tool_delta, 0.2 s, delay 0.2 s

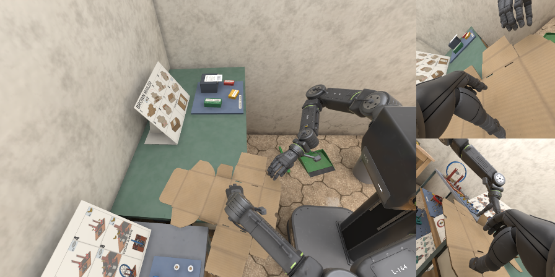R 218 779 451, -45 82 -34, -66 -57 -49, 55, tips 13 6 104, 17 73 105, 3 73 105, -10 73 102, -23 74 92. L 40 784 350, -3 100 2, 0 2 -100, 76, tips 12 5 105, 18 -81 107, 3 -86 106, -11 -84 102, -23 -83 89. Base. Camera 844, -7 75 66, 100 10 0

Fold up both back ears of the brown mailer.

R437589506518498502496t500502500i500498500m500498500r500498500l499502499 L433528446521498467495t500497500i500498499m500505500r500504500l500502501 B500500500
